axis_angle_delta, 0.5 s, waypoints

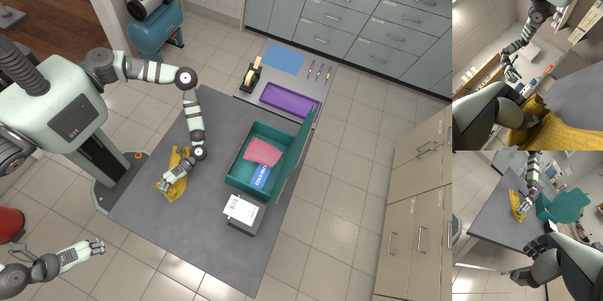R 422 -300 155, 0 1 -100, 42 91 1, 40, tips 13 13 104, 17 66 105, 3 65 105, -10 66 102. L 444 -13 35, -16 -66 -73, 17 71 -68, 6, tips 11 -24 105, 14 -44 106, 1 -41 107, -10 -39 103. Base. Camera 758 -142 929, -18 41 -89, 86 50 5

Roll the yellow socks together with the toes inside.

right position: -0.1 0.1 0.0; rotation: 0.91 -0.24 -0.33 0.2; gripper: 4.0; thumb: 0.0 0.0 0.0; index: 0.0 0.0 0.0; middle: 0.0 0.0 0.0; ring: 0.0 0.0 0.0
left position: 0.1 0.7 0.0; rotation: -0.22 0.04 0.97 6.0; gripper: 2.9; thumb: 0.1 1.0 -0.1; index: 0.3 -1.9 0.0; middle: 0.2 -2.3 -0.2; ring: -0.1 -2.5 -0.1
base: 0.0 0.0 0.0
